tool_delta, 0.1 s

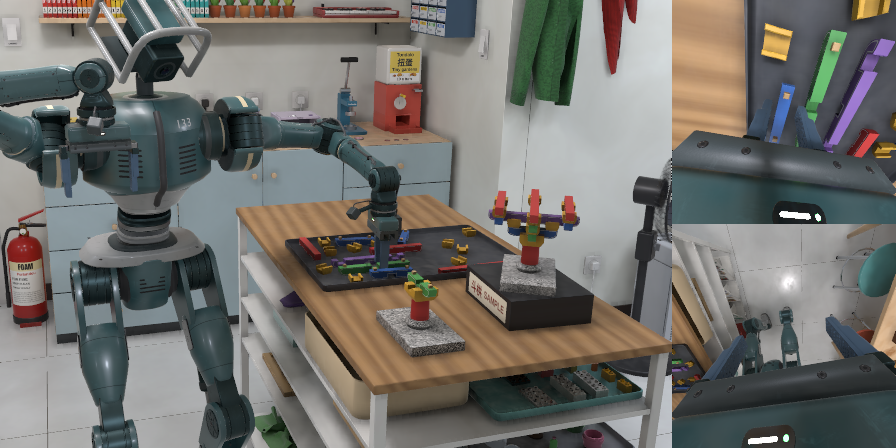R -435 408 1546, 0 100 0, -90 0 -44, 110. L 127 701 1994, 0 100 1, -24 -1 97, 33. Base. Camera 1551, 1 29 96, 100 -2 0

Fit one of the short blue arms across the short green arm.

R500500500 L499500503 B500500500
